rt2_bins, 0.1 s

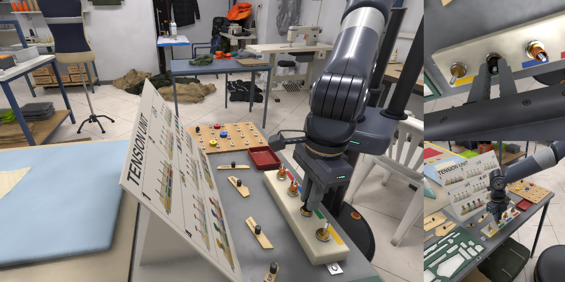R 625 95 68, -1 0 -100, -62 -79 1, 14. Base. Camera 1023 185 419, -64 -58 -50, -66 75 -2

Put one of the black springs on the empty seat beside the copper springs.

0 128 128 127 128 128 128 233 128 128 128
